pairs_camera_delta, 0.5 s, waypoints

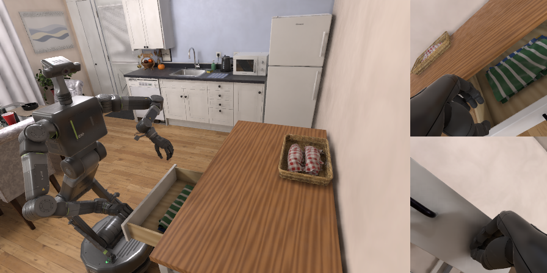R -370 427 1170, 78 62 -2, 49 -63 -60, 0, tips 14 40 125, 21 48 125, 4 47 124, -12 51 122, -27 53 109. L -241 124 1329, 12 88 45, -91 -8 40, 31, tips 15 -24 124, 21 -69 126, 4 -70 125, -13 -70 122, -28 -72 109. Base. Camera 1674, -6 -88 -48

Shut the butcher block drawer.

R: position x=+52 y=+9 z=-20 rotation rx=+0.0 ry=+0.1 rz=-0.1 thumb thumb_x=+0 thumb_y=+5 thumb_z=-2 index index_x=+1 index_y=+2 index_z=+1 middle middle_x=-1 middle_y=+3 middle_z=+1 ring ring_x=+0 ring_y=+0 ring_z=+0 | L: position x=+1 y=+0 z=+0 thumb thumb_x=+0 thumb_y=+0 thumb_z=+0 index index_x=+0 index_y=+0 index_z=+0 middle middle_x=+0 middle_y=+0 middle_z=+0 ring ring_x=+0 ring_y=+0 ring_z=+0 little little_x=+0 little_y=+0 little_z=+0
